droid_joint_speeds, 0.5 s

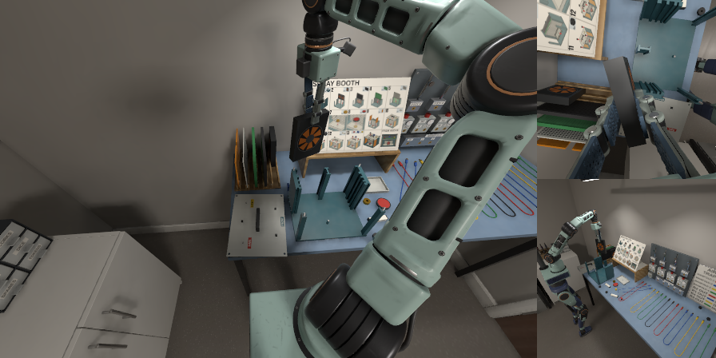R joints 52 45 90 81 -51 97 98, 533 -47 408, 4 -9 -100, -92 -39 0, 24. Torso joints 434. Base. Head -5 49. Camera -2 129 728, 66 -5 -75, -8 -100 0

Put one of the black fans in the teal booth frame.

[0.25, -0.09, -0.04, 0.25, 0.13, -0.15, 0.60, 1.00, -0.001, 0.000, 0.000, 0.000, 0.00, 0.00]
